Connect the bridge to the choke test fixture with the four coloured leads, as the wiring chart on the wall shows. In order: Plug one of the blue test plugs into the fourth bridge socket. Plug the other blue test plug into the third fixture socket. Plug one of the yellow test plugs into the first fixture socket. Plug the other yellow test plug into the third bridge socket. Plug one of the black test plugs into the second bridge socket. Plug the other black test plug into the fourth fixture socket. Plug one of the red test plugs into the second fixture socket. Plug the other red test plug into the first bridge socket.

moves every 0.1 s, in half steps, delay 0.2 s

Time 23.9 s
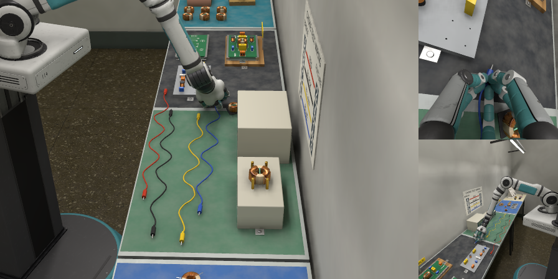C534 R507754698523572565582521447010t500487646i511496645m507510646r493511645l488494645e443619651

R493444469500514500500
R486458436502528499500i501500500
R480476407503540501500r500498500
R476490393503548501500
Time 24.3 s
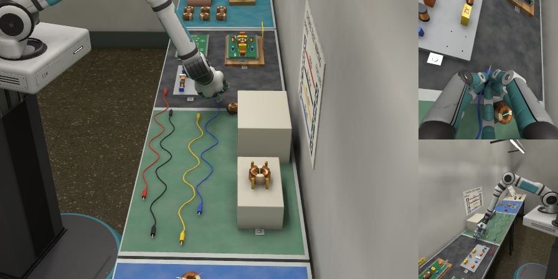C534 R507743695527572564579521443013t500486647i513495647m508511646r491513647l486495647e439610650

R475498388502552499500l501502499
R475502388501552497500r500498499l502502499
R477502387501552497500r499498499
R477500387501554497500r499497499
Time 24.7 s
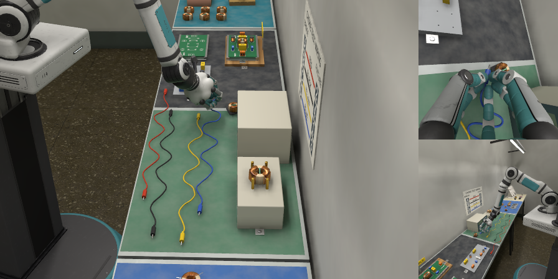C534 R503740672548570553556522420013t500486647i513496647m508511646r492512648l486495648e434602640

R477500387501554497500l502502498
R477500387499552498500r499497499l502503498
R480498388499552498500
R481498390501554497500
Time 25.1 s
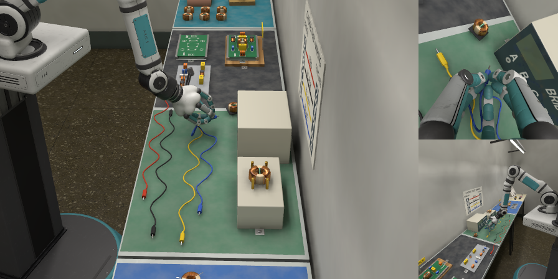C534 R499741647566569531521523405012t500486647i513496647m508511646r492512647l486495647e431599632

R493502401501548497500r499498499l502503499
R521508428499534498500
R544512456499522498500r499497498
R547512480l502503498
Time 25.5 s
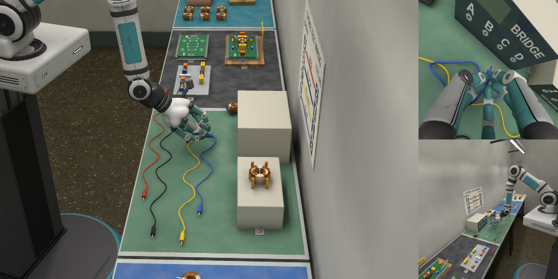C534 R496741623573568504484523404012t500486647i513496647m508511646r492512647l486495647e429599625

R535508495
R516502499
R502498499l502503499
Rr500496499
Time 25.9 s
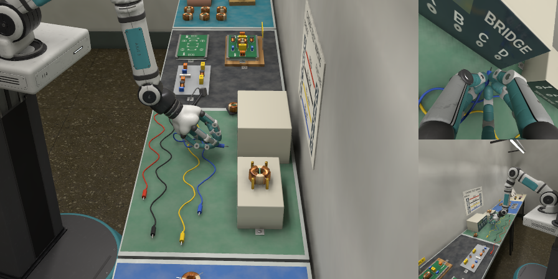C534 R505744617573568497475523406012t500486647i513496647m508511646r492512646l487495646e433603625

hold
hold
hold
hold
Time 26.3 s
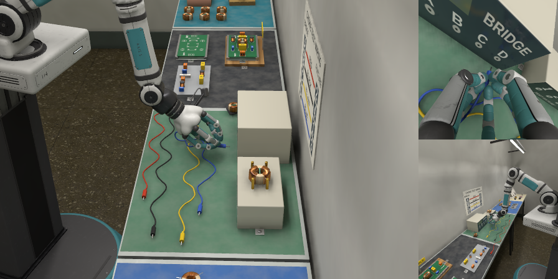C534 R505744617573568497475523406012t500486647i513496647m508511646r492512646l487495647e433603625

R503498501500502493500
R507498500500504488500
R509496499500506486500r499496499
R508496497499506484500l502504499
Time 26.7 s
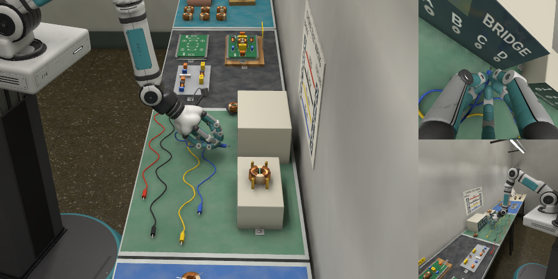C534 R506744617575566497475523406012t500486647i513496647m508511646r492512646l487495647e433604625

R508498497
R509498499500502496500r500495499
R509498499
R509498499
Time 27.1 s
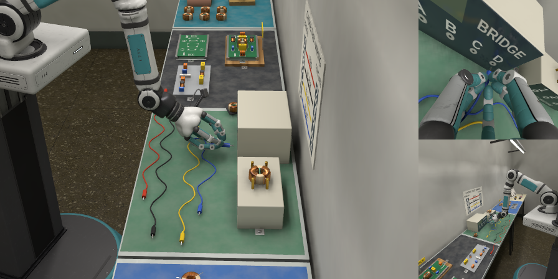C534 R508744617580559494474525407012t500486647i513496647m508511646r492512647l487496647e435607626

R511498498l502504498
R511496498
R511496498l503503498
hold
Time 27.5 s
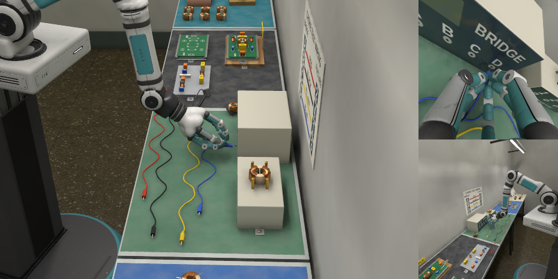C534 R510744617580559493474525407012t500486647i513496647m508511646r492512647l486496647e436608626

Rr501495497l505503497
Rr502495497
Rl506503497
hold
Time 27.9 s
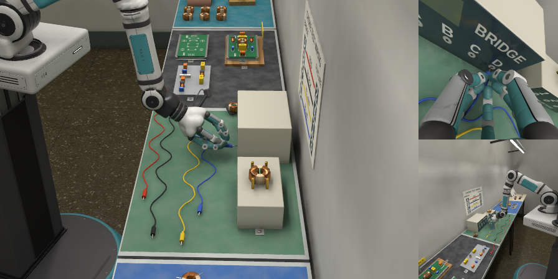C534 R510744617580560493473525407013t500486647i513496647m508511646r490512647l485496647e436608626

Rr502495497
Rr503495497l507503497
R502494496
R495494496r503494497l507502497
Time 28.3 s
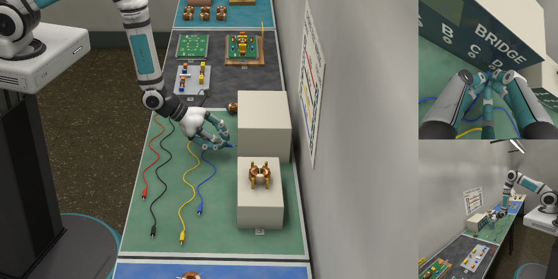C534 R510744617580560493473525407013t500486647i513496647m508511646r491512647l485496647e436608626

R489496497
R485498498
R485496498
R486496497r500495499l503504499
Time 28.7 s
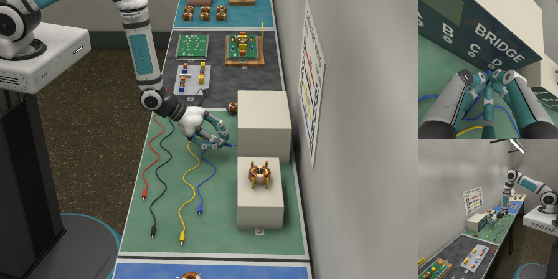C534 R509744617581559493474525407011t500486647i513496647m508511646r493511646l489495646e436607626

Rr499495499
Rl502504499
hold
Rr499496499
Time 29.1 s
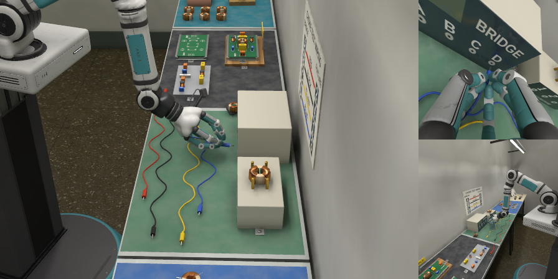C534 R507743616581559493474525407011t500486647i513496647m508511647r493511646l489495647e435607625

Rr498496499l501504498
hold
R499498498499500498500r498496498
R502498499499498491500
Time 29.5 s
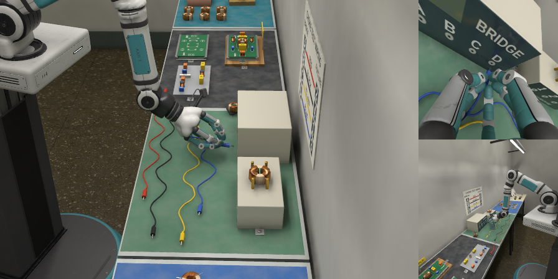C534 R507743616581559493474525407012t500486647i513496647m508511647r493511647l488495647e435607625

R504498500499498487500l501505498
R506498499500498488500
R509498499
R511498498l501505499
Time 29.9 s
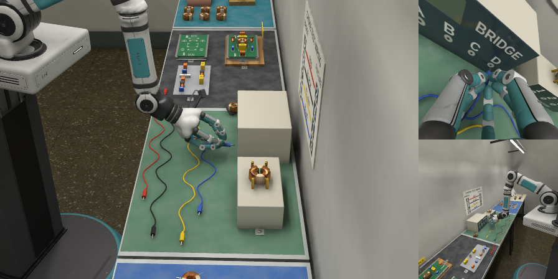C534 R509743616584554493476526406012t500486647i513496647m508512647r492511646l487495646e436609625

R509498499r499496499
R504498500
Rr499496499l502504499
hold
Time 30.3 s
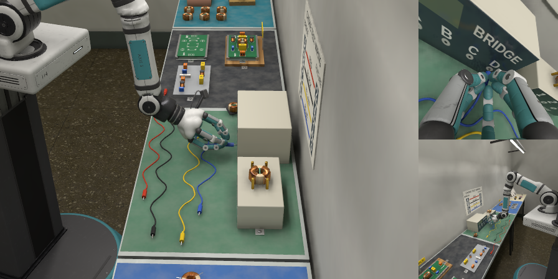C534 R511743616585552494477527406013t500486647i513496647m508512647r491511647l486496647e437611625

hold
Rl503504498
Rr500496498
hold
Rr501496498l504504498
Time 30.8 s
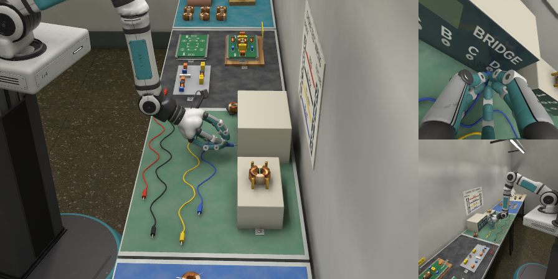C534 R511743616585553494477527406013t500486647i513496647m508512647r491512647l486496647e437611625

hold
hold
R503496498
R508496497l503503498
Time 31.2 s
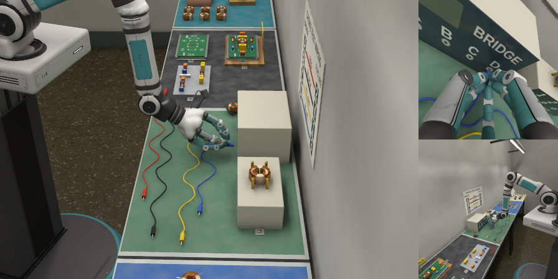C534 R511743616585553494477527406013t500486647i513496647m508512647r492512647l486496647e437611625

R511496498r500495499
R511498498
hold
Rl504503498
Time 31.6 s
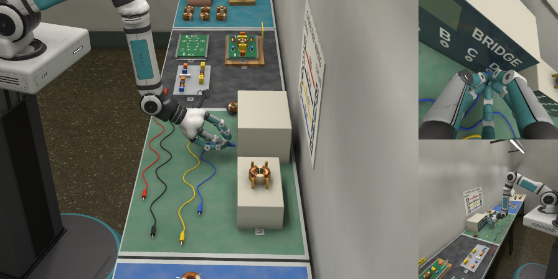C534 R512743616585553494477526406013t500486647i513496647m508512647r492512647l486496647e437611625

R505496497r501495498
hold
Rt500498500i502499500m501501500r500496498l503502498
R499496498t500495500i505498500m503504500r497500498l499501498
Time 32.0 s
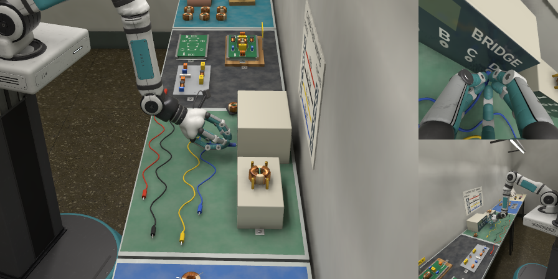C534 R512743616585553494477526406013t500486647i513496647m508512647r491512647l486496647e437611625

R494496499t500493500i507498500m504506500r495503498l495499499
R494498499499498498500r495503498l495499499
R493500500499498498500r496503499l495499500
R494502499500498496500r499504501l495499500
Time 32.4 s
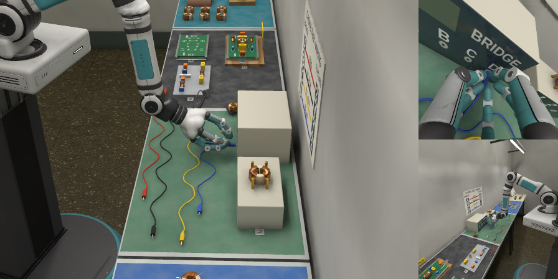C534 R512743616585552494477526406022t500480647i518494646m511516646r489513645l484495645e437611625

R494506499r500503502
R494510499501498497500r501502502l497500501
R496510500501496497500l498500501
R497510499l499500501
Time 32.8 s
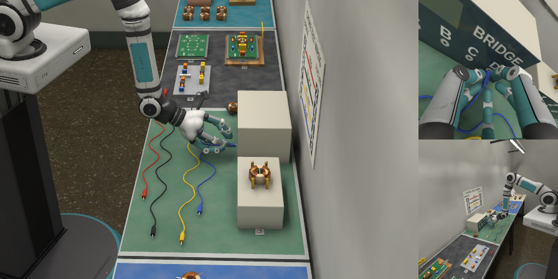C534 R512744616586551495479526406027t500479647i521493647m512518647r487517646l479494645e438612624

R497506499l501499501
R497502499
hold
Rl501500500
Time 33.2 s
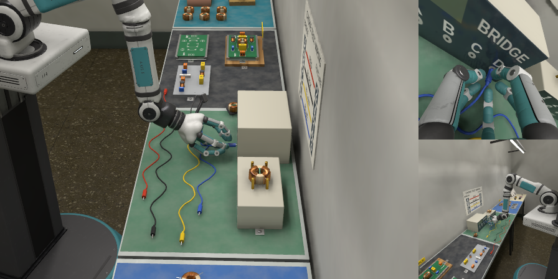C534 R512746616587550497481527406027t500479647i521493647m512518647r487518647l478493647e439615623

hold
Rt500503500i498500500m499498500r502498500l502501500
Rt500505500i495501500m497496500r503496500l505502500
Rt500506500r503495500
Rt500506500i495502500m497496500r503495500l505502500
Rt500506500i495502500m497496500r503495500l505502500
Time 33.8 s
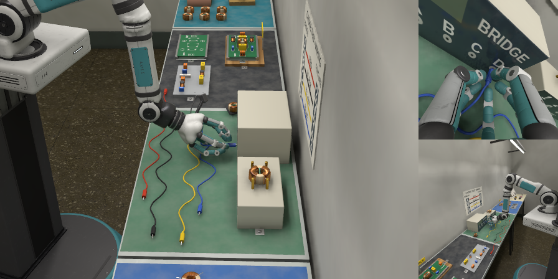C534 R512746616587550497481527406023t500481647i519494647m511516647r489516647l481494647e439615623

Rt500506500i495502500m497495500r504495500l505502500
Rt500506500i495502500m497495500r504495500l506502500
Rt500501499i494502499m497495499r501499499l506502499
R500498500i493502499m496495499l507502499
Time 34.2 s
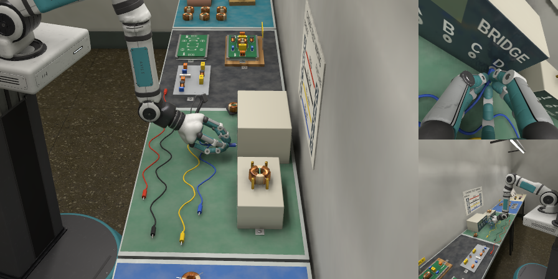C534 R511746616587550497481527406010t500489647i513496647m508511647r492511648l486496647e439615623

R504496500i492502501m497496500l509503501
R506494499t500502499i492503501m499498498r502497498l506502499
R513494499t500508496i489504492m494490493r508490494l513504490
R522494498t500509496i488504490m493489492r509488493l515504488
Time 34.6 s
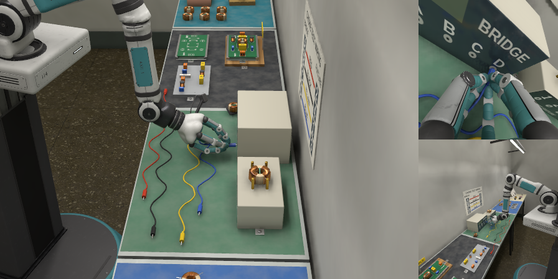C534 R511746616587550497481527406009t500488647i510497649m506509648r492511648l488496651e439615623

R527496498t500509495i488504488m493488492r509488492l516505488
R527494498t500509495i487504490m494487492r510488492l517506489
R531492497t500509495i486504490m494486492r510487491l518506489
R537492498t500510495i485504490m493485491r511486490l520506488
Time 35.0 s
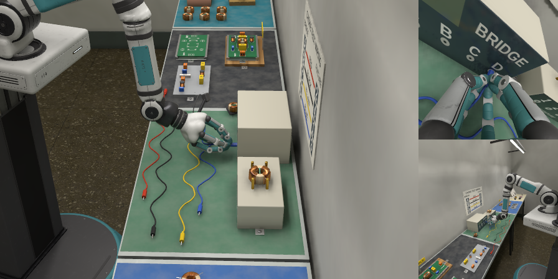C534 R513746616586551497481527406005t500491646i508498648m503509646r492510647l488496649e439615623

Rt500510494i484504489m493484490r512485489l521506487
R531492497t500511494i483504488m492483489r513484488l522507486
R520494497t500512493i482504487m492482488r514483487l523507485
R508496497i481504487m491481487r514482486l524507484
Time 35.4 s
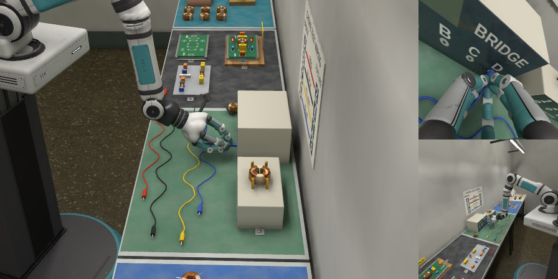C534 R514746616585552497480527406005t500492646i508499647m502509646r491510647l487496649e439614624

R506496499t500513492i480505486m490481486r515481485l525508483
Rt500514491i478505484m489480485r516480484l526508482
R509496499t500515491m489479484r516480483l527509481
Rt500515490i476506482m488478483r516479482l528509480
